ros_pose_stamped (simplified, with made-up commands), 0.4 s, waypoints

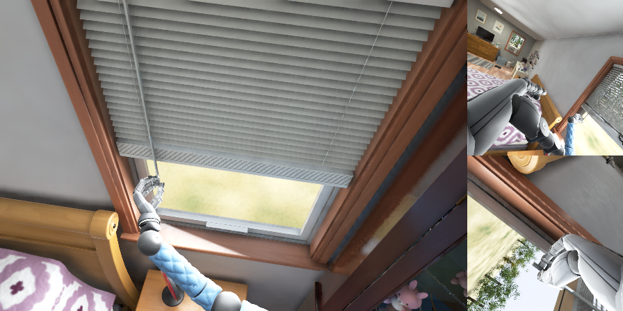R 608 -682 1327, -30 -95 0, 95 -30 -1, 4, tips 16 35 124, 24 55 124, 6 56 124, -13 55 121. L 287 101 1610, 11 -94 -33, -99 -8 -12, 96, tips 17 13 122, 29 -106 124, 6 -107 125, -18 -107 121. Camera 326 -72 2229, 4 -66 -75, -99 -13 6
right_pose: {position: {x: 0.6084, y: -0.6821, z: 1.3267}, orientation: {x: 0.569, y: 0.421, z: -0.571, w: 0.416}}
right_gripper: {position: 0.0036}
right_thumb: {thumb_x: 0.0163, thumb_y: 0.0353, thumb_z: 0.1235}
right_index: {index_x: 0.0242, index_y: 0.0552, index_z: 0.1243}
right_middle: {middle_x: 0.0056, middle_y: 0.0557, middle_z: 0.1243}
right_ring: {ring_x: -0.0133, ring_y: 0.0552, ring_z: 0.1209}
left_pose: {position: {x: 0.2872, y: 0.1012, z: 1.6095}, orientation: {x: 0.576, y: -0.578, z: 0.455, w: 0.356}}
left_gripper: {position: 0.0960}
left_thumb: {thumb_x: 0.0168, thumb_y: 0.0126, thumb_z: 0.1220}
left_index: {index_x: 0.0291, index_y: -0.1059, index_z: 0.1235}
left_middle: {middle_x: 0.0056, middle_y: -0.1069, middle_z: 0.1246}
left_ring: {ring_x: -0.0180, ring_y: -0.1070, ring_z: 0.1210}

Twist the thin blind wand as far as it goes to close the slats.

right_pose: {position: {x: 0.6066, y: -0.6822, z: 1.3267}, orientation: {x: 0.498, y: 0.504, z: -0.497, w: 0.501}}
right_gripper: {position: 0.0000}
right_thumb: {thumb_x: 0.0195, thumb_y: 0.0560, thumb_z: 0.1161}
right_index: {index_x: 0.0232, index_y: 0.0452, index_z: 0.1204}
right_middle: {middle_x: 0.0056, middle_y: 0.0506, middle_z: 0.1222}
right_ring: {ring_x: -0.0132, ring_y: 0.0518, ring_z: 0.1205}
left_pose: {position: {x: 0.2876, y: 0.1008, z: 1.6093}, orientation: {x: 0.576, y: -0.578, z: 0.456, w: 0.355}}
